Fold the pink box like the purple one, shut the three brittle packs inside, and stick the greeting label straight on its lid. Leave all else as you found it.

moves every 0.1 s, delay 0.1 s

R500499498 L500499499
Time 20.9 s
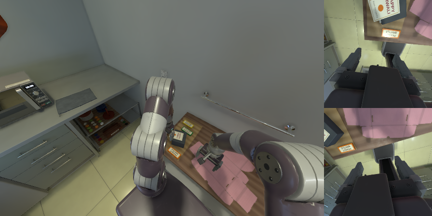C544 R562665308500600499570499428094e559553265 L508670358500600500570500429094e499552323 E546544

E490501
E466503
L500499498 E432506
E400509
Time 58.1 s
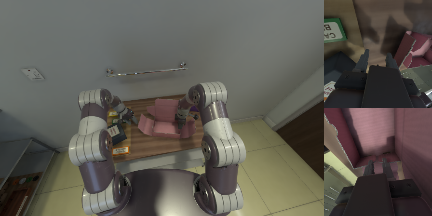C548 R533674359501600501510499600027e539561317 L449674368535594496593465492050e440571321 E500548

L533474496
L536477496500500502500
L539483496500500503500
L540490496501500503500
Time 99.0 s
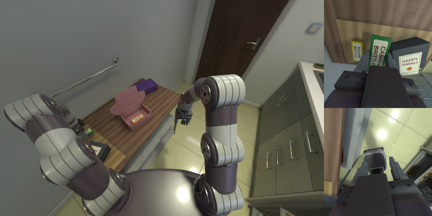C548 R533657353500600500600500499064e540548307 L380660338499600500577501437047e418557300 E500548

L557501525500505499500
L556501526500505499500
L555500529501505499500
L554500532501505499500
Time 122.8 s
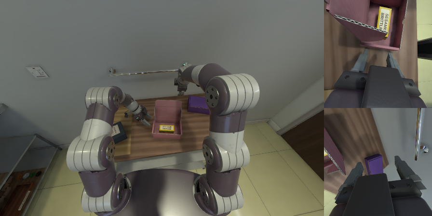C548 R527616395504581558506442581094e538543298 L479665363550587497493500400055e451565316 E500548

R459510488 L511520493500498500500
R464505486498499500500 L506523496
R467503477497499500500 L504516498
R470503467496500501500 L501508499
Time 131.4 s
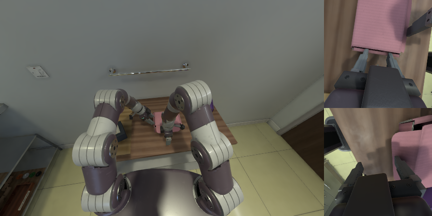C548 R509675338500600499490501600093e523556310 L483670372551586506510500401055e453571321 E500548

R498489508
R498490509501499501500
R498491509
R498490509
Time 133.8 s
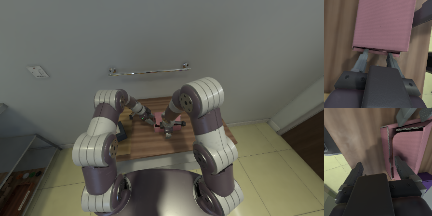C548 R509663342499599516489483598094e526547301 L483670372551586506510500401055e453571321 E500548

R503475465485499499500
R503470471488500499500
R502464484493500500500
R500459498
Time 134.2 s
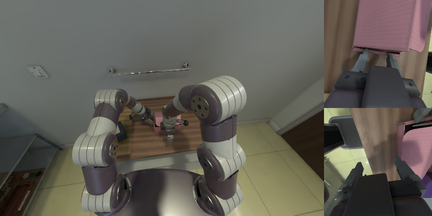C548 R510650331500600502489498599094e531540290 L483670372551586506510500401055e453571321 E500548

R499460511
R498468515
R498483509
hold
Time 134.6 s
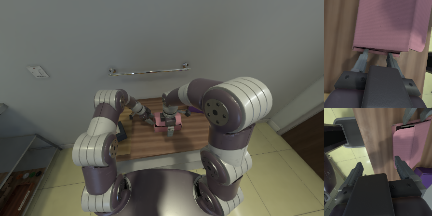C548 R509638335500600501488499599094e534538286 L483670372551586506510500401055e453571321 E500548

R500499501
hold
hold
R497509519506501501500
R495519537512501501500
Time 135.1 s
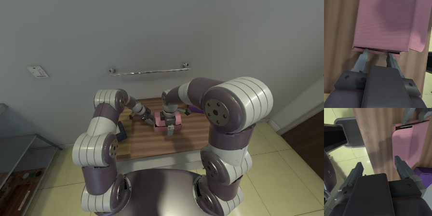C548 R509638336499600502489498599094e534538287 L483670372551586506510500401055e453571321 E500548

R495524541514500501500
R495526538513500502500
R497530531511500501500
R498532525509500501500
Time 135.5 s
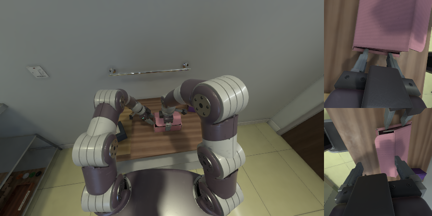C548 R507651354498598521489478597094e529544298 L483670372551586506510500401055e453571321 E500548

R498531519506500501500
R499528515
R499520516502500500500
R499513517
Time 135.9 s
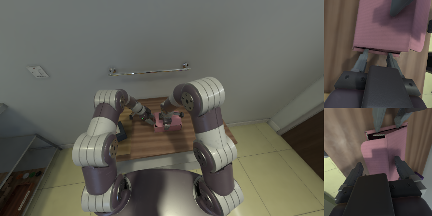C548 R506662360497596526489474596094e526552307 L483670372551586506510500401055e453571321 E500548

R499508516
R499508515499500500500
R499508514497500500500
R499508513495500499500
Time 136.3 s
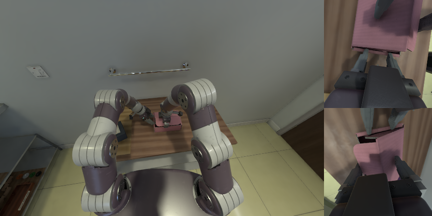C548 R505664367497596528489472595094e525555312 L483670372551586506510501401055e453571322 E500548

R500507512492500499500
R499506511490500499500
R499507506488500499500
R500508501487500499500
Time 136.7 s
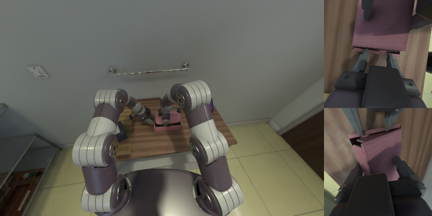C548 R505667371498599514489486598094e524561317 L483670372551586506510501401055e453571321 E500548

R501509497488500499500
R501510496490500499500
R501507498494500499500
hold
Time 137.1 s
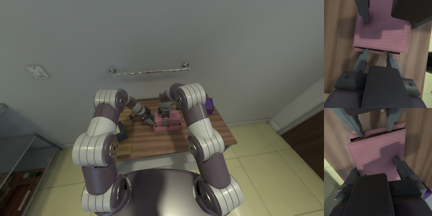C548 R505668371500600503489497599094e524566321 L483670372551586506510501401055e453571322 E500548

R501507498
R501507498496500500500
hold
hold
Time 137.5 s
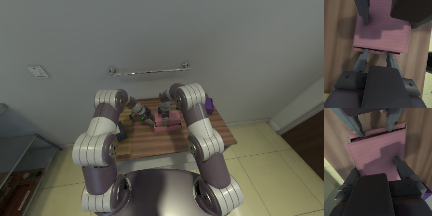C548 R505668371499600503489497599094e524565321 L483670372551586506510501401055e453571322 E500548

R501506492
R502505486
R503503480497500499500
R503498476
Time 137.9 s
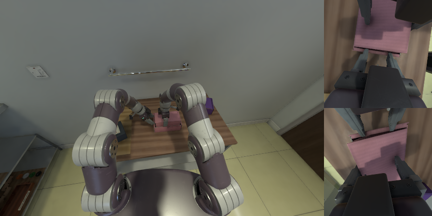C548 R505669367500600503489497599094e524563318 L483670372551586506510500401055e453571321 E500548

R503495475499500500500
R503495476500500501500
R503497475500500500500
R503500476500500500500
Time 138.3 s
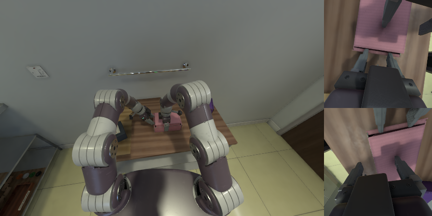C548 R506667357499600503489497599094e525556312 L483670372551586506510500401055e453571321 E500548

R502507482
R502514489
R501516495
R500514498
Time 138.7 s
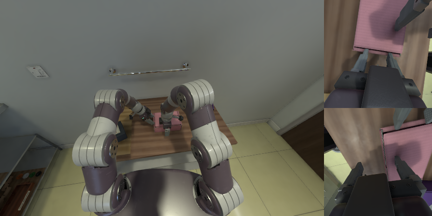C548 R507671350499600504489496599094e524557312 L483670372551586506510500401055e453571321 E500548

R500508500
hold
hold
hold
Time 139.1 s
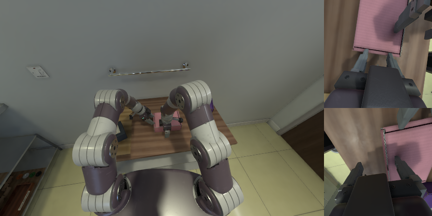C548 R507673350499600505489495599094e524557312 L483670372551586506510501401055e453571322 E500548

R500501500e498499505 L501508498e502499505
R500495500e498493505 L501502498e502493505
R500487500e499486503 L501493498e502487503
R501479499e500480501 L500482498e501481501
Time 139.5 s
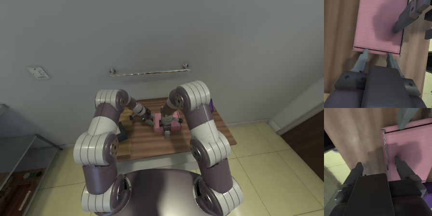C548 R507675349499600503489496599094e523557312 L484674371551586505510500400055e454571321 E500548

R501472498e501475499 L500473498e501475499
R501470498e501474498 L500470498e500474499
R500475499e500477500 L500474498e500477500
R500478499e499479501 L500478499e500479501
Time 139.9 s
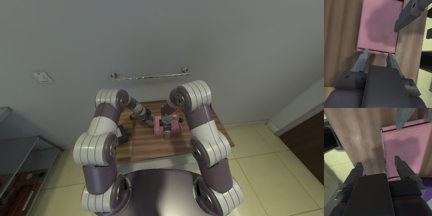C548 R507672349499600503489497599094e524556311 L484672371550586505510500400055e454570321 E500548

R500479500e499480501 L500479500e500480502
R501480499e499480501 L501479499e500480502
R501479499e500480501 L501478499e500480501
R501478499e500479500 L500478499e500480501
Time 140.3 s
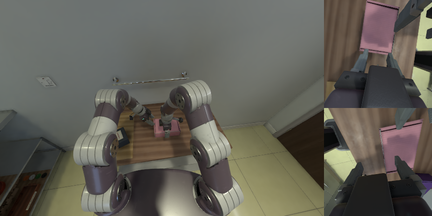C548 R507673349499600503489497599094e524557311 L484672371550586505510500400055e454571321 E500548

R500478499e499480501 L500479499e500481501
R500479499e499479501 L500479499e500480501
R500479499e499480502 L500479499e500480501
R501482499e499481503 L501482499e500482503
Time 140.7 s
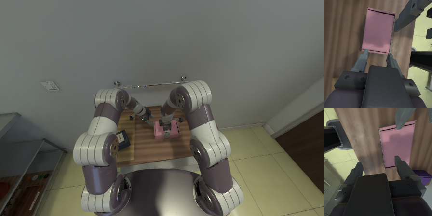C548 R507673349499600503489497599094e524556311 L483672371550587505510500400055e454570321 E500548

R501488499e498487504 L501487499e500487503
hold
hold
R500499499
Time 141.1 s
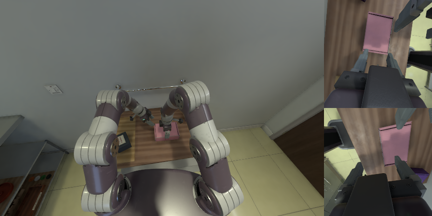C548 R507675349499600503489497599094e523558312 L484674371550587505510500400055e454572321 E500548

hold
hold
B500499499
B500492490
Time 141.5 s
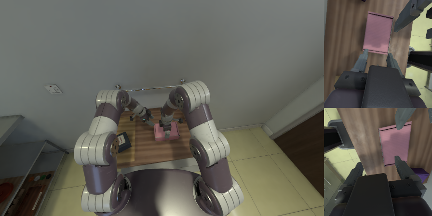C548 R507675349499600503489497599094e524558312 L484674371550586505510500400055e454572321 E500548

R501499499 B500479475
B499469463
B499469462
B500478474
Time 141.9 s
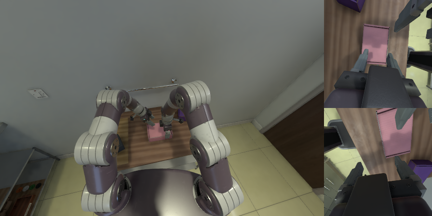C548 R508675348499600503489497599094e523558312 L484674370550587505510500400055e454572321 E500548

hold
hold
hold
hold
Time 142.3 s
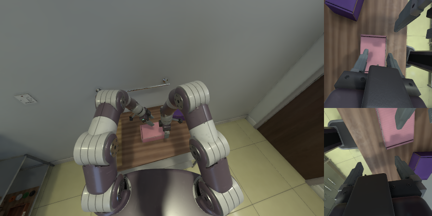C548 R507674349500600503489497599094e524558312 L483674371550586505510500400055e455572321 E500548

hold
hold
hold
hold
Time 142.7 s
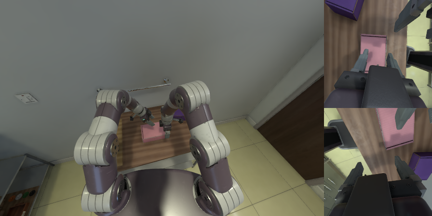C548 R507675349499600503489497599094e522558312 L483674371550587505510500400055e453572321 E500548

hold
hold
R510504498500510500500 L486501493496493505505
R519508498500520501500 L472503486491485510500
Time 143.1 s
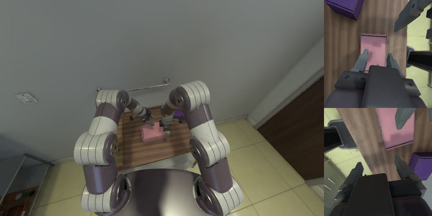C548 R509675348500600503495497600094e524558313 L481674369547588505514498401059e454571321 E500548

R518507498500520501500 L465503483490481512500
R515506498499517500500 L462504482490479513500
R514506497499517500500 L460504482491478514500
R515507498500518501500 L461504483492479514500
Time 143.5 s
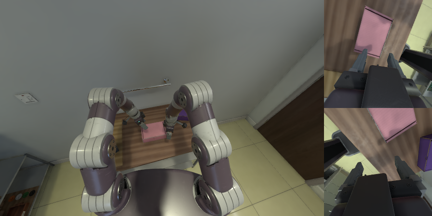C548 R516679348500600502524498597094e527560315 L464676363529596503545490411060e450566318 E500548

R515507498500517501500 L461504483493478514500
R515506498500516500500 L462505482494478514500
R517507498500519500500 L463504483496479514500
R519508497499522500500 L463503483497479513500
